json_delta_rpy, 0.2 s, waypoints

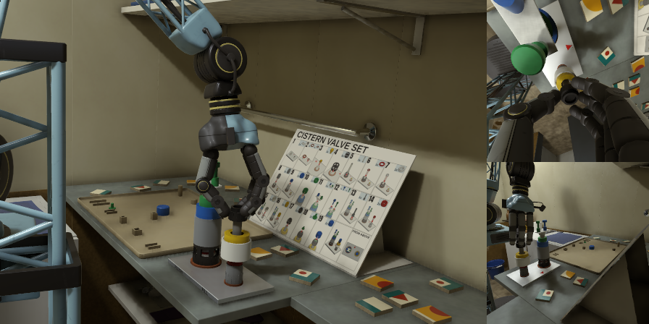R 61 -478 172, -17 -11 -98, -28 -95 16, 30, tips 0 -24 176, 30 14 176, 0 29 179, -30 15 176. Base. Camera -818 -86 447, 89 -41 -19, -40 -91 6

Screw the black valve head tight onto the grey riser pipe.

{"arm": {"position": {"x": 1.0, "y": -1.8, "z": -0.6}, "rotation": {"roll": 0.2, "pitch": 0.2, "yaw": -24.1}, "grip": 0.10, "thumb": {"thumb_x": 0.0, "thumb_y": 9.5, "thumb_z": -3.1}, "index": {"index_x": 0.0, "index_y": 0.7, "index_z": 0.1}, "middle": {"middle_x": 0.0, "middle_y": -17.6, "middle_z": -5.0}, "ring": {"ring_x": 0.0, "ring_y": -0.1, "ring_z": 0.0}}, "base": {"forward": -0.1, "left": -0.1, "turn_left": 0.0}}
